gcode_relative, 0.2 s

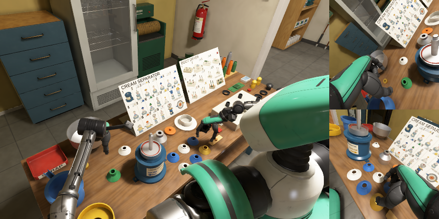R 474 -80 839, -23 24 -94, 67 74 2, 36, tips 15 11 124, 15 82 125, 6 43 75, -10 40 66, -21 39 59. L 459 394 981, 0 0 -100, -99 14 0, 36, tips 15 -11 125, 15 -82 125, 6 -43 74, -10 -40 66, -22 -39 60. Camera -80 401 1586, 70 -31 -64, -36 -93 6

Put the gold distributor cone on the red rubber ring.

T1 G91 G1 X-1.4 Y-14.1 Z-24.3 A-2.0 B-1.5 C1.3 S36.2
T2 G91 G1 X0.0 Y0.0 Z0.0 A0.0 B0.0 C0.0 S36.8
